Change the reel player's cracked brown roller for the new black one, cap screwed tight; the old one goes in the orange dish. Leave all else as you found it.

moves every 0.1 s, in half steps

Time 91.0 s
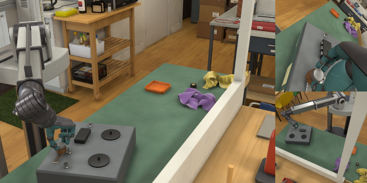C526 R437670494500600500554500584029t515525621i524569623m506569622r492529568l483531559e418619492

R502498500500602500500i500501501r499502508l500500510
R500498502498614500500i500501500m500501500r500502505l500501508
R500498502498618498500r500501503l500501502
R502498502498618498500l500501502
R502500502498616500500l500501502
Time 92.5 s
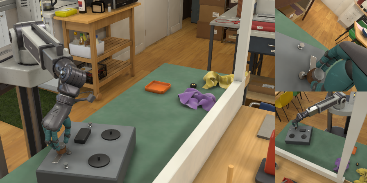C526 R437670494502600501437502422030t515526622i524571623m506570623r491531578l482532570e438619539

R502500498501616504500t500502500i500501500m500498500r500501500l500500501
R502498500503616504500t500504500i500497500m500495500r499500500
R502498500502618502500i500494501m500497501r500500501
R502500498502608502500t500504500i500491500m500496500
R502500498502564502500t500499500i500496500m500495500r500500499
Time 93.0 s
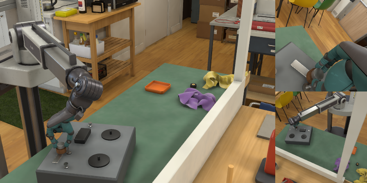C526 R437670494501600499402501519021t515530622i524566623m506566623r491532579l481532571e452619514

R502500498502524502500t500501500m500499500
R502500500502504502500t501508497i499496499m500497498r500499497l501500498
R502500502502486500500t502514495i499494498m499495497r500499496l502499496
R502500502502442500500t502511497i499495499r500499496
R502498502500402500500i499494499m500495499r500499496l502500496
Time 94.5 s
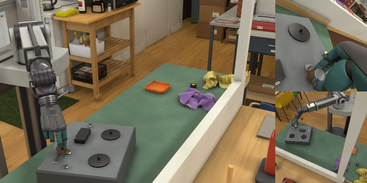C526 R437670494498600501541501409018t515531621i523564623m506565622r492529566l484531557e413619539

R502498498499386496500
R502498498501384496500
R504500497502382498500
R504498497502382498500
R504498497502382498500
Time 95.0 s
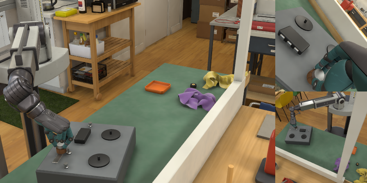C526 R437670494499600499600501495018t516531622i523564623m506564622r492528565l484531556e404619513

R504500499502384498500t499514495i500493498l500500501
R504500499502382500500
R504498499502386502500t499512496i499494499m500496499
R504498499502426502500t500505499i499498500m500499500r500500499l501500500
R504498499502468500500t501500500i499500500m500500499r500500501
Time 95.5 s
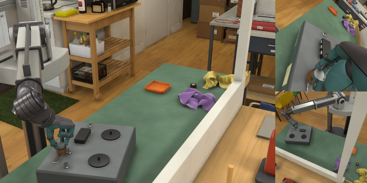C526 R437669494500600499551501586019t515531622i524564623m506564623r492528565l483531556e419619492

R504500499502490500500t500499500i499500500m500500499r500500501
Rt500499500i500501500m500501500r499500500
Ri500501500m500501500r500500499
Rt500498499i500503499m500503500
Rt500496499i500505499m500504500
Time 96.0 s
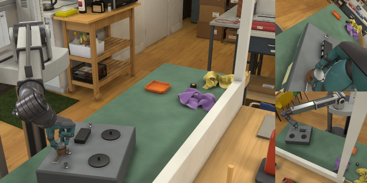C526 R437669493501600500547500588023t516528622i524567623m506566622r492528566l484531556e420619491

Rt500496500i500504499m500503500
Rm500502500r500501505l499500505
R502500502500502500500t499499500i500501500r500501506l500499507
R502500502500512500500t499500500l499501509
R502500500500550502500m500501500r499501503l500501505
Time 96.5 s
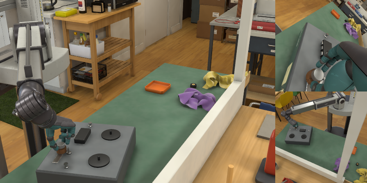C526 R437670494500600500550500586031t515525621i524571623m506570622r492529571l483530563e419620491

R502500500500592502500r499501503
R500498502498612500500r499501503l500501502
R500498502498616498500r500501503l500501502
R500498502498618498500r500501503l500501502
R502498502498616498500l500501502
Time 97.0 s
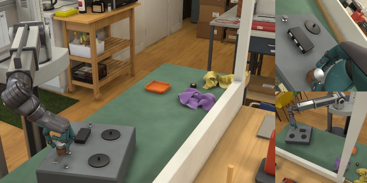C526 R437670494499600500600501504031t515525622i524571623m506570622r491531576l482532567e404619513

R502500502498618500500l500500504
R502500502498616500500r500500501
R504498501496614501500l500500502
R504498501496614501500
R504498501498610500500
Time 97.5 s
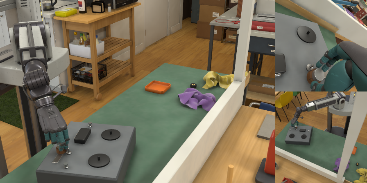C526 R437670494500600502548501412031t515525622i524571623m506570622r491531579l482532570e412619539

R504500499498610502500l500500501
R504500499499614504500
R504498499497616505500m500501500
R504498497497616505500i500501500
R504500497498616502500t500505499i500498500m500499500r500500498l500500499
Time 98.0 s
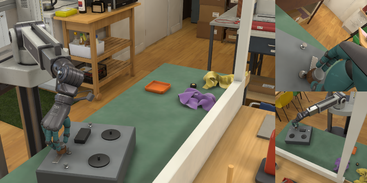C526 R437670494501600501454501411031t515525622i524571623m506571622r491531579l482532570e436619540

R504500499500618502500t500501500i500499500m500499500r500500499l500501501
R502498500503618504500t500504500i500496500m500496500
R502498498503618504500t500502501i500496500m500493501
R502500498502614502500t500503501i500496500m500497501
R502500500502584502500t500503500i500496500m500496500
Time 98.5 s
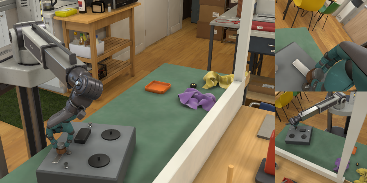C526 R437670494501600499401501513022t515529622i524566623m506566623r491531578l482533570e452619516

R502500500502540502500t500505500m500496500
Rt501504499i500498500m500496499l501500500
R502500500502496500500t502510497i499496499m500494498r500499496l501499497
R502500500502460500500t502512495i499495498m500494497l502499496
R502500500500414500500t502510497m500495498r500499496l502499496
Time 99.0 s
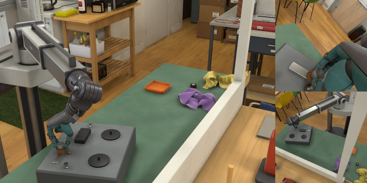C526 R437670494501600500403501524020t515530622i524565623m506564623r491531576l482532569e452619514

R502498500500388500500t501509497i499495499r500499496l502500496
R502498500500382500500t500511496i499495499m500494497r500499496l501499496
R502498500498384500500t500512496i499493499m500493497r500499496l501499496
R502498500498384500500t500513495r500499496l501499496
R502498500498384498500r500499496l501500497
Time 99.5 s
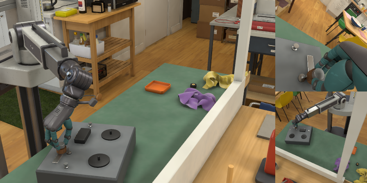C526 R437670494499600502439501421018t516531622i523565623m506564623r492529571l484530561e439619538

R504498499498382498500r500499496l500500498
R502498500497384496500r500499496l500500498
R502498500497388496500
R502498500497388496500t500513496r500500497l500501499
R502498498500390498500
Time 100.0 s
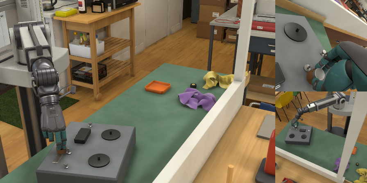C526 R437670494499600500543501410018t515531621i524564623m506564623r492528566l483530557e414619540

R504498497502388498500
R504498497501386496500r500501497
R504498497501384496500
R504498499502382498500
R504498499502382498500
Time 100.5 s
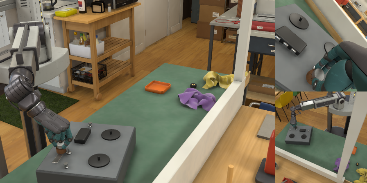C526 R437670494499600498600501496018t515530622i523564623m506563622r492529564l483531557e404619516

R504500497504382499500
R504500499504384499500
R504498499504384499500
R504498499504408501500t500507498i500497499m500497499r500500499
R504498499502452502500t500499500i500499500m500499500r500500501l501500500
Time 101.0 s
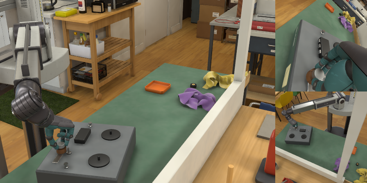C526 R437670494501600499553500585018t516530622i524564623m506563622r492529564l483531557e418619492

R504498499502484502500i500501500m500501500r499500500l500500499
R502500500502496502500t499499500r500500499l499500500
R502500500i500501500m500501500r500500499l500500501
R502498502500500500500t500499500i500501500m500502500l500500501
Rt500496500i500504500m500505500
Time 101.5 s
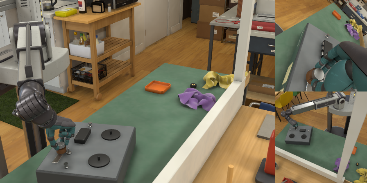C526 R437669494500600500547500588023t516528622i524566623m506565623r492529564l482531557e420619491

R502500500m500504500
Rr500500503l500500502
R502500500500502500500t499499500m500501500l501499506
R502500502500504500500r499501509l500501510
R502500502500532500500l500500505
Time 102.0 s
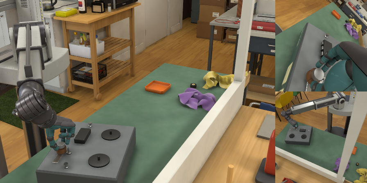C526 R437669493500600500548500588030t515525622i524570623m506570623r492529570l482530562e420619491

R502500502500578500500m501501500l500500503
R500498502500608500500r500501503l500501502
R500498502500614500500r500501503
R502498500500618500500r500501503l500501502
R504498501498620500500r500501502l500501505
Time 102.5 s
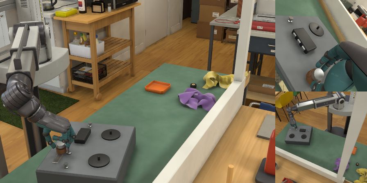C526 R437670494499600501597501524031t515525622i524570623m507571623r491530576l482532566e405619510

R502500502498618500500
R502500502498616498500
R502498502496614501500
R502498502496612503500
R504498501496612501500
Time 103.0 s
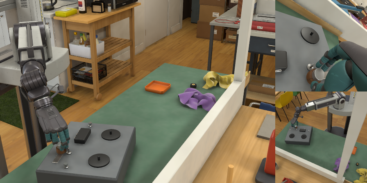C526 R437670494499600502564502424031t515525622i524570623m507571623r491531578l482532570e411619537

R504500501496612501500
R504500499498614502500
R504498497498614502500
R504498497499616504500
R504500499499618504500t500505499i499498500m499498500r500500499l501500499
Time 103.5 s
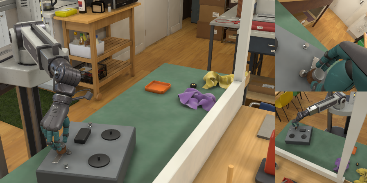C526 R437670494501600501452502412031t515525622i524570623m507571623r491531578l482532570e434619541

R504500499499616504500t500501500i500499500m499500500r500500499l501500500
R504498497501618504500t500503500i500496500m500497500r499500500l500500501
R504498497502618502500t500503500i500495500m500495500r499500500l500500501
R502500498502618502500t500504500i500495500
R502500500502598502500t500504500i500499500m500495500
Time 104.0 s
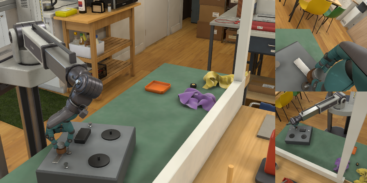C526 R437670494501600499400501505021t515529622i524565623m506566623r491532578l481532570e452619518

R502500500502556502500t500499500i500499500m500497500r501500500
Rt501504499i499495499m500497499r501499499l501500500
Rt502510497i499492499m500495498r501499496l501499497
R504500499502478500500l502499496
R504500499502432500500t502511497i499493499m500495498r500499496
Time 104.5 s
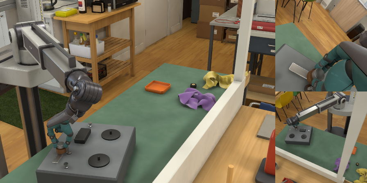C526 R437670494501600500403501523019t515531622i524564623m506565623r492531576l482531568e452619512

R502498502500396500500i499492499m500494498r500499496l502500496
R502498502498384500500t501512496m500493497r500499496l501499496
R502500500498382500500t501514495i498491498r500499496l501499496
R504500499498382500500m500493497r500499496l501499496
R504498499498382500500r500499496
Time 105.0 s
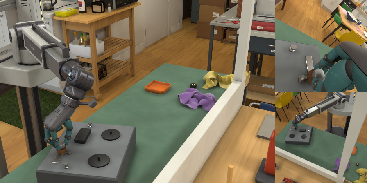C526 R437670494500600502425501434018t516531622i524564623m506564622r492529571l484530562e440619537

R502498500498384498500r500499496l501500498
R502500500498384498500r500499496l500501498
R502498500498386498500
R502498500497388496500t501514495r499500497l500501499
R502500500499390496500
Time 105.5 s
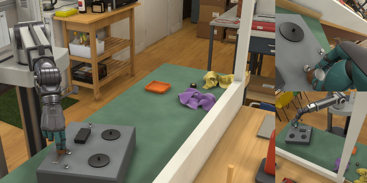C526 R437670494499600501525502403018t515531621i524564623m506564622r492528566l483530558e415619541

R502498500500390498500
R502498498500386498500r500501497
R504498497500382498500
R504498499501384496500
R502500500502384498500
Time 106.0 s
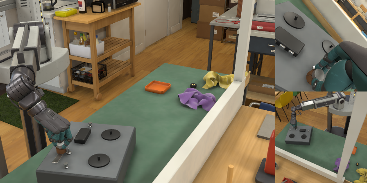C526 R437670494499600499599501488018t516530622i523563623m506563622r492529564l483531557e404619518

R502498500502382498500
R504498499502382500500
R504500497502382500500
R504498497502392502500t500511497i499495499m500496499r500500499l501500500
R504498499502434502500t500503499i500498500m500499500l501500500
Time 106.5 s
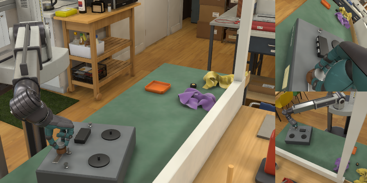C526 R437669494500600498557501582018t516530621i524564623m506564622r492529564l483531557e417619493

R502500500502474502500t499499500i500499500m500501500r499500500l500500501
R502500500t499499500i499500500r499500500l500500501
R502500500502498500500t499499500i500501500r500500499
Rt499499500i500501500m500501500r500500499
Rt499497500i500503500m500504500
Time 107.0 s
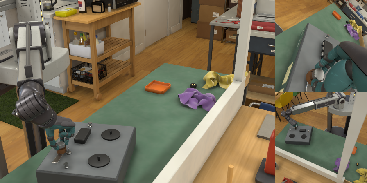C526 R437669494501600500546500589022t516528622i524565623m506565623r492529565l483531557e420619491

Rt500496500i500504500m500505500
Rt500497500m500503500r500500501
Ri500503500r500500503l500500502
Rm500501500r499502509l500500509
R502498500500504500500l500500506
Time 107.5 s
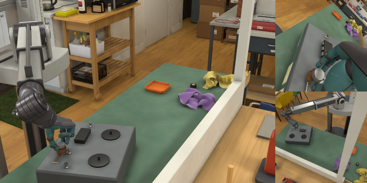C526 R437670493501600500546500589030t515525622i524570623m506570623r492529569l483531560e420620491

R502500500500518500500r500501506l500501508
R502500502500558502500r500501503l500501506
R502500502498598502500r500501503l500501505
R502498502498614500500r500501502
R502498502500618498500r500500501l500501502
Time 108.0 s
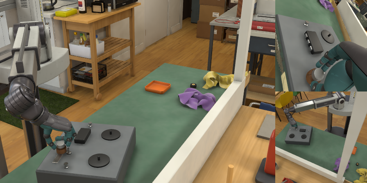C526 R437670493499600500591501542031t515525622i524571623m506570623r492531577l482531569e408619502

R500500502498616498500
R502500502498616500500
R502498502498618500500
R502498502496616501500
R502500502496612501500
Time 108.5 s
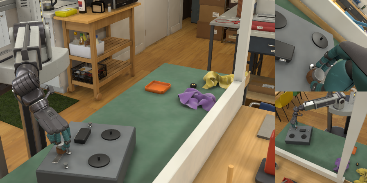C526 R437670494499600502578502437031t515525622i524571623m506570623r492531578l482532570e407619531

R504500501496612501500
R506498501496612501500
R506498499498610502500
R504498499498612502500
R504500499499616504500t500501500i500498499m500499500
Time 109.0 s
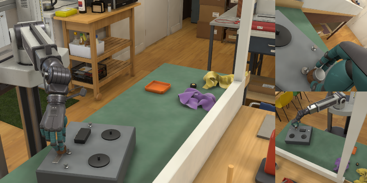C526 R437670494501600502482502402031t515525622i524571623m506570623r492531578l482532570e427619543

R504500497499618504500t500502500i500497500
R502498498499616504500t500507498i500494499m500497499r500499497l501500499
R502498500501618504500t499501500i500498500m500498500r499500500l500500501
R504500499503618504500t499503501i500496500m500496501
R504500497502616502500i500502500m500497501r500500501
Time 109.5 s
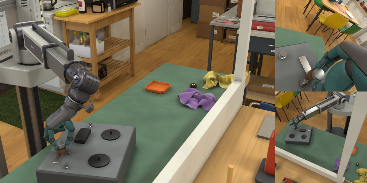C526 R437670494501600500403501474024t515528622i524567623m506567623r491531578l482532570e449619526

R502500498502610502500t500503500i500501500m500495500
R502500500502574502500t500505500m500500499
R502500500502532502500t501505498i500495499m500497498r500500498l501500500
R500500500502506502500t502510497i499492499m499493498r500499496l501500497
R500498500502490502500t502514494i499490498m499491497l502499496
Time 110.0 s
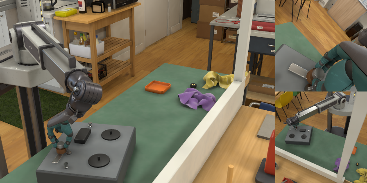C526 R437670494500600500404500529020t514530622i524565623m506565622r491531577l482532569e452620511

R502498500502452500500t502510496i499494499m500495498r500499496l502499496
R502498500500408500500t502510497m500496499r500499496l502500496
R502498500498388500500t502511497r500499496l501500496
R502498500498384500500t502512496i499493499m500494498r500499496l501499496
R502498500500384500500t502514495m500493497r500499496l501499496
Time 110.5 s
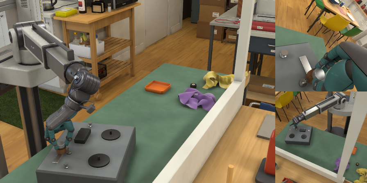C526 R437670494500600501408500461019t515531622i524565623m506565623r492529572l483531563e446619531

R502498500500384498500i499492498r500499496l501500497
R502498500498382498500t502515495r500499496l500500498
R504498499498384498500m500494498r500499496l500500498
R504498499498386498500r500500496l500501498
R502498500499390496500
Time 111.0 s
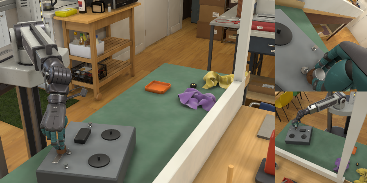C526 R437670494498600501506501400018t515531622i524564623m506564623r492528567l483530557e422619543

R502498500499390496500
R502498498499390496500t500514495r500500497
R504498497501388496500
R504498497502384498500
R504498497502384498500
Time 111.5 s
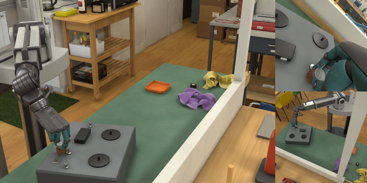C526 R437670494498600499591501458018t516531622i524564623m506564623r492528564l483531556e405619527

R504498499504382497500
R504498499504384497500
R504498499504384499500
R504498499504382501500
R504498499504384501500t499513496i499494499m500495498
